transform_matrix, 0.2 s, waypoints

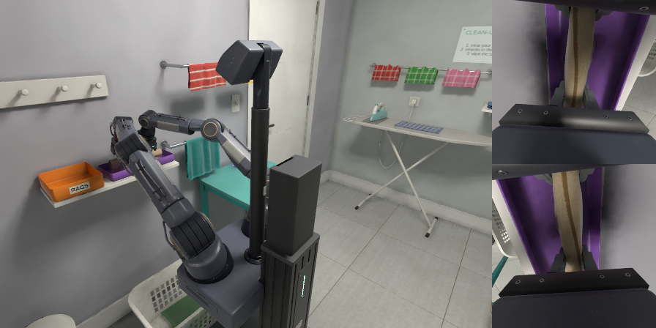R 711 -21 275, 41 -1 -91, 91 -2 41, 28. L 714 97 275, 42 -1 -91, -91 2 -42, 30. Base. Camera -503 616 796, 60 -70 -40, -76 -65 1
right matrix: 0.019 0.911 0.412 0.711 1.000 -0.016 -0.010 -0.021 -0.003 0.413 -0.911 0.275; gripper: 0.028
left matrix: -0.019 -0.907 0.421 0.714 -1.000 0.017 -0.009 0.097 0.001 -0.421 -0.907 0.275; gripper: 0.030
base: 0.000 0.000 0.000

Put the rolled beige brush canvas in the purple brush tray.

right matrix: 0.018 0.911 0.413 0.708 1.000 -0.015 -0.009 -0.021 -0.002 0.413 -0.911 0.273; gripper: 0.024
left matrix: -0.024 -0.909 0.416 0.710 -1.000 0.022 -0.009 0.096 -0.001 -0.416 -0.909 0.271; gripper: 0.026
